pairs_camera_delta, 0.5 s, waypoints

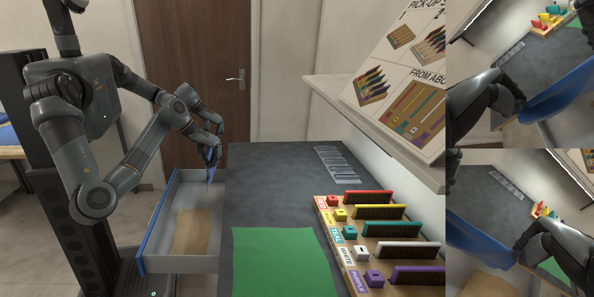R -42 45 881, 5 89 45, 100 -2 -7, 0, tips 17 33 123, 24 48 124, 6 50 125, -13 48 121. L -35 -42 1054, 5 89 45, -100 2 6, 0, tips 16 -40 122, 24 -52 125, 6 -48 125, -13 -48 121. Base. Camera 1379, -5 -89 -45

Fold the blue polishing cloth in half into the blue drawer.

R: position x=-4 y=+46 z=+8 rotation rx=-0.1 ry=-0.1 rz=+0.1 thumb thumb_x=+4 thumb_y=+33 thumb_z=-14 index index_x=-2 index_y=-19 index_z=-10 middle middle_x=+0 middle_y=-10 middle_z=-6 ring ring_x=+0 ring_y=+1 ring_z=+0 | L: position x=-5 y=+46 z=+7 rotation rx=+0.0 ry=+0.0 rz=+0.1 thumb thumb_x=+5 thumb_y=-29 thumb_z=-15 index index_x=-2 index_y=+22 index_z=-10 middle middle_x=+0 middle_y=+9 middle_z=-6 ring ring_x=+0 ring_y=-1 ring_z=+0 | base forward=+0 left=+0 turn_left=+0.0
